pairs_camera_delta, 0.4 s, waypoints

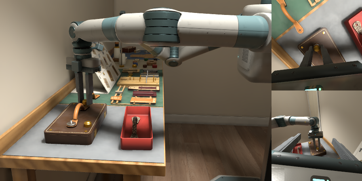R -122 -237 1181, -35 34 -87, -90 14 41, 128. L -193 38 1020, 0 96 29, 86 15 -48, 31. Base. Camera 398, 0 -96 -29

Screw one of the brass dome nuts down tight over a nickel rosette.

R: position x=+0 y=+0 z=+0 | L: position x=+0 y=+0 z=+0 rotation rx=+0.0 ry=+6.4 rz=+1.9 grip=-19 | base forward=+0 left=+0 turn_left=+0.0
